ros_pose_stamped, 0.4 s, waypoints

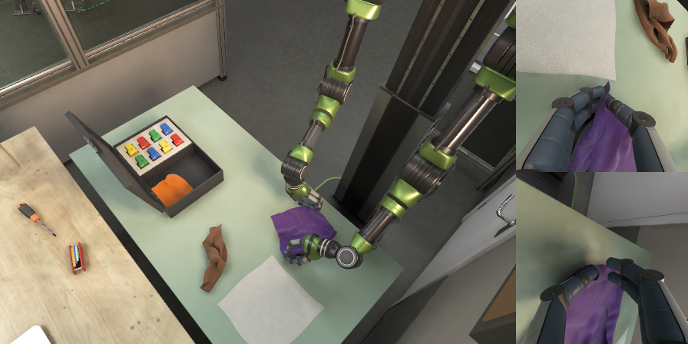R 397 -1 881, -30 66 -68, -28 62 73, 12, tips 0 -14 146, 12 15 147, -12 15 147. L 617 69 885, 43 -44 -79, -11 -89 44, 0, tips 0 6 147, 12 -4 148, -12 -5 148. Base. Camera 1023 285 2084, -40 -39 -83, -73 68 3
right_pose: {position: {x: 0.3966, y: -0.0013, z: 0.8812}, orientation: {x: 0.193, y: -0.897, z: -0.388, w: 0.084}}
right_gripper: {position: 0.0116}
right_thumb: {thumb_x: 0.0000, thumb_y: -0.0138, thumb_z: 0.1457}
right_index: {index_x: 0.0115, index_y: 0.0147, index_z: 0.1467}
right_middle: {middle_x: -0.0115, middle_y: 0.0151, middle_z: 0.1465}
left_pose: {position: {x: 0.6165, y: 0.0685, z: 0.8847}, orientation: {x: 0.945, y: -0.004, z: 0.229, w: 0.233}}
left_gripper: {position: 0.0000}
left_thumb: {thumb_x: 0.0000, thumb_y: 0.0064, thumb_z: 0.1466}
left_index: {index_x: 0.0115, index_y: -0.0045, index_z: 0.1476}
left_middle: {middle_x: -0.0115, middle_y: -0.0052, middle_z: 0.1483}
base: {forward: 0.0000, left: 0.0000, turn_left: 0.000}

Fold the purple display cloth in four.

right_pose: {position: {x: 0.3971, y: -0.0016, z: 0.8809}, orientation: {x: 0.196, y: -0.897, z: -0.387, w: 0.086}}
right_gripper: {position: 0.0000}
right_thumb: {thumb_x: 0.0000, thumb_y: -0.0042, thumb_z: 0.1458}
right_index: {index_x: 0.0115, index_y: 0.0067, index_z: 0.1467}
right_middle: {middle_x: -0.0115, middle_y: 0.0072, middle_z: 0.1466}
left_pose: {position: {x: 0.6164, y: 0.0691, z: 0.8847}, orientation: {x: 0.945, y: 0.001, z: 0.233, w: 0.229}}
left_gripper: {position: 0.0001}
left_thumb: {thumb_x: 0.0000, thumb_y: -0.0020, thumb_z: 0.1429}
left_index: {index_x: 0.0115, index_y: 0.0020, index_z: 0.1450}
left_middle: {middle_x: -0.0115, middle_y: 0.0036, middle_z: 0.1445}
base: {forward: 0.0000, left: 0.0002, turn_left: 0.000}
